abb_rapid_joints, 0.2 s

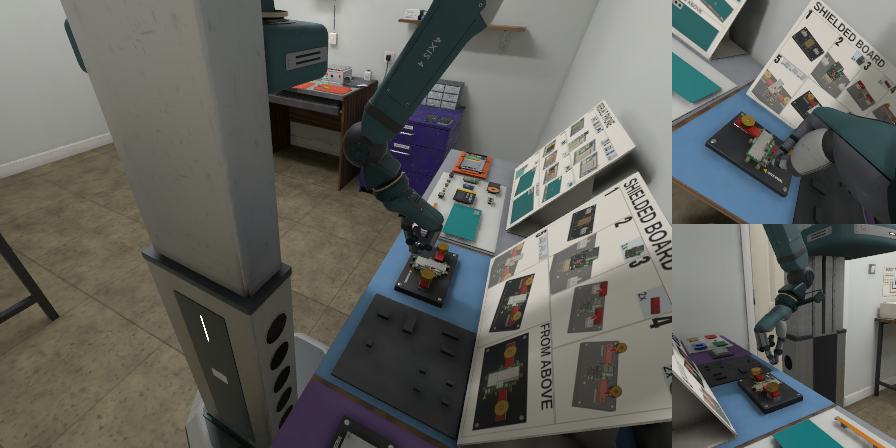R joints 81 74 135 -66 11, 130 -314 75, 12 -1 -99, 0 -100 1, 0, tips 15 41 124, 17 52 126, 7 44 65. Torso joints 908. Base. Camera -390 -402 483, 72 38 -58, 49 -87 4
MoveAbsJ [81.1,73.8,134.5,-66.4,10.9], vmax, fine, tool0;
g_MoveTo 0.0;
Set_thumb [14.8,41.3,124.0];
Set_index [16.5,52.1,125.5];
Set_middle [6.7,44.0,64.9];
Set_torso [908.5];
Set_base [0.0,0.0,0.0];

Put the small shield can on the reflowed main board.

MoveAbsJ [80.9,73.8,134.5,-66.4,11.0], vmax, fine, tool0;
Set_thumb [15.3,48.3,121.8];
Set_index [17.5,45.0,123.1];
Set_middle [6.6,44.0,64.8];
Set_base [-5.6,-0.1,1.6];
